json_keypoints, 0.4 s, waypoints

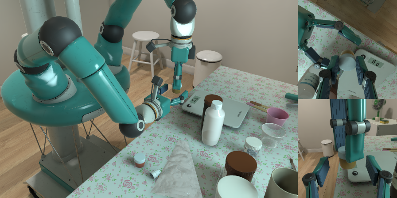R 491 42 115, 0 100 0, 100 0 0, 67. L 492 49 148, 0 0 -100, -48 88 0, 31. Camera 841 -608 543, -49 69 -53, 81 58 2
{"right": {"points": [491.5, -78.1, 115.4, 448.0, 41.9, 115.4, 535.0, 41.9, 115.2]}, "left": {"points": [492.8, 48.9, 268.1, 479.9, 71.2, 148.1, 504.6, 26.2, 148.1]}}

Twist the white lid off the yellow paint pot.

{"right": {"points": [491.5, -161.8, 115.4, 446.4, -41.8, 115.5, 536.8, -41.8, 115.4]}, "left": {"points": [492.4, 28.7, 214.4, 494.7, 38.7, 94.4, 489.8, 18.9, 94.4]}}
